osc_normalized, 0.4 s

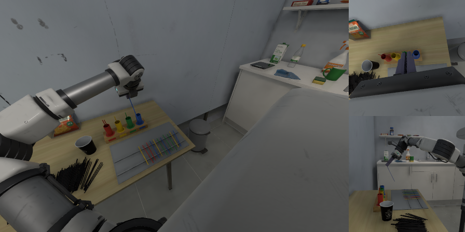R 780 -223 268, 64 -4 -77, -6 -100 0, 3. Base. Camera 234 -56 569, 58 -50 -64, -66 -75 0

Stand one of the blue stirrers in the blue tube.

[0.151, -0.127, 0.130, -0.021, -0.428, 0.003, 1.00, 0.000, 0.000, 0.000]
